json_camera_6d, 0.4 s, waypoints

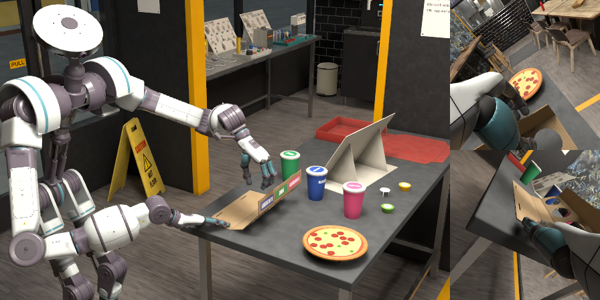R -96 358 2068, 28 90 33, 79 -41 45, 36, tips 72 128 92, 37 178 119, 6 190 126. L 117 119 2016, 4 93 35, -82 -17 55, 44, tips 21 -25 153, 30 -90 155, 6 -90 155. Base. Camera 1878, -2 -93 -37
{"right": {"position": [-0.096, 0.358, 2.068], "rotation": [-0.542, -0.140, 0.828, 0.793, -0.411, 0.450], "gripper": 0.036, "thumb": [0.072, 0.128, 0.092], "index": [0.037, 0.178, 0.119], "middle": [0.006, 0.190, 0.126]}, "left": {"position": [0.117, 0.119, 2.016], "rotation": [-0.574, 0.312, -0.757, -0.818, -0.168, 0.550], "gripper": 0.044, "thumb": [0.021, -0.025, 0.153], "index": [0.030, -0.090, 0.155], "middle": [0.006, -0.090, 0.155]}, "base": [0.000, 0.000, 0.000]}

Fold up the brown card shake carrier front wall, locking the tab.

{"right": {"position": [-0.098, 0.373, 2.070], "rotation": [-0.551, -0.132, 0.824, 0.807, -0.336, 0.486], "gripper": 0.021, "thumb": [0.073, 0.128, 0.092], "index": [0.038, 0.159, 0.137], "middle": [0.007, 0.186, 0.129]}, "left": {"position": [0.125, 0.124, 2.012], "rotation": [-0.574, 0.314, -0.757, -0.819, -0.186, 0.543], "gripper": 0.048, "thumb": [0.021, -0.024, 0.153], "index": [0.030, -0.092, 0.155], "middle": [0.006, -0.092, 0.155]}, "base": [0.000, 0.000, 0.000]}
